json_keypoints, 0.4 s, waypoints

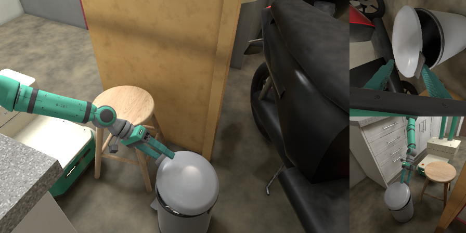R 611 36 463, 75 19 -63, -66 11 -74, 73. Camera 886 -477 1279, -29 63 -72, 90 43 1
{"arm": {"points": [521.2, 13.1, 538.7, 641.8, 31.3, 497.4, 580.3, 41.4, 427.9]}}

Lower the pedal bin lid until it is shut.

{"arm": {"points": [508.0, 11.2, 480.3, 628.2, 32.7, 439.4, 566.6, 43.3, 370.2]}}
